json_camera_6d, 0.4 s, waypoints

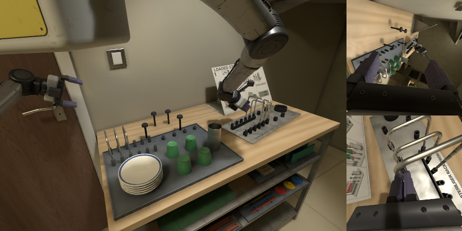R 376 -41 866, 76 42 50, 33 40 -85, 5. L -412 -94 710, 78 15 61, 39 -88 -29, 94. Base. Camera 474, -6 -89 -45
{"right": {"position": [0.376, -0.041, 0.866], "rotation": [0.560, -0.812, -0.164, 0.333, 0.402, -0.853], "gripper": 0.005}, "left": {"position": [-0.412, -0.094, 0.710], "rotation": [-0.491, -0.458, 0.741, 0.387, -0.877, -0.286], "gripper": 0.094}, "base": [0.000, 0.000, 0.000]}

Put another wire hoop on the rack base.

{"right": {"position": [0.376, -0.031, 0.871], "rotation": [0.560, -0.811, -0.170, 0.333, 0.408, -0.850], "gripper": 0.000}, "left": {"position": [-0.412, -0.094, 0.710], "rotation": [-0.491, -0.458, 0.741, 0.386, -0.877, -0.286], "gripper": 0.094}, "base": [0.000, 0.000, 0.000]}
